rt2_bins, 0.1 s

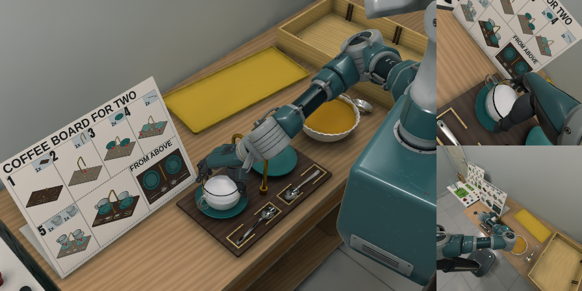R 451 -60 75, 0 1 -100, 99 16 0, 96, tips 16 -13 123, 21 108 123, 4 97 126, -13 94 122, -28 94 107. Base. Camera -22 625 1090, 40 -56 -72, -82 -57 -1

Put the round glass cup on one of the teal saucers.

0 128 128 128 128 128 128 18 128 117 126 129 134 126 127 132 128 128 128 128 128 128 128 128 128 128
